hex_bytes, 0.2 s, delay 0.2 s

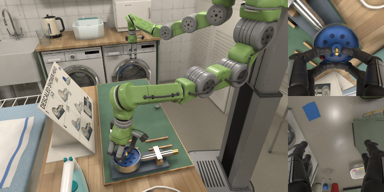R -97 567 1554, 0 100 0, 3 0 -100, 126, tips 18 -74 147, 18 74 147, -18 74 147, -18 -74 147. L -94 580 537, -11 99 2, -47 -3 -88, 17, tips 18 17 131, 18 -16 131, -18 -6 130, -18 6 130. Base. Camera 653, -1 53 85, 100 2 0

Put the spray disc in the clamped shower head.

800800800800800800000800800800800800800800800800800800800800800800800800800D4480081D8018007F48008007EC806800814806800800800
